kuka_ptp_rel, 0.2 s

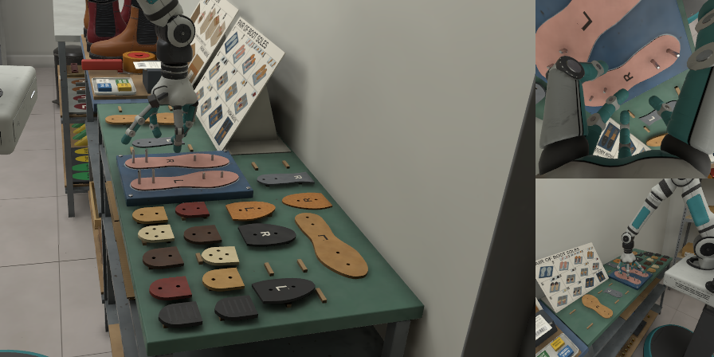R joints -21 23 123 0 34 -75, 466 157 83, 0 -1 -100, -12 99 -1, 86, tips 0 -51 147, 112 -36 129, 30 41 147, -30 41 146, -1 -1 144. Torso joints 719. Base. Camera 393 -1233 641, 19 89 -42, 98 -18 8

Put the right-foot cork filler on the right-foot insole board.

PTP_REL {A1 2.97, A2 1.65, A3 -4.09, A4 0.03, A5 2.43, A6 -3.00}
GRIP(85.6)
SET_little({little_x 5.9, little_y 1.7, little_z -6.2})
